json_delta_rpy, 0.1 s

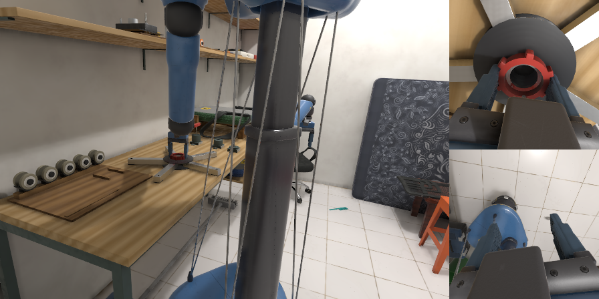R 199 -523 127, 0 0 -100, -57 -82 0, 76. L 499 52 52, 1 0 -100, -63 -78 0, 70. Base. Camera -716 576 483, 80 -53 -29, -54 -84 5

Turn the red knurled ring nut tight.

{"left": {"rotation": {"roll": 0.0, "pitch": 0.1, "yaw": -11.5}, "grip": 0.64}}
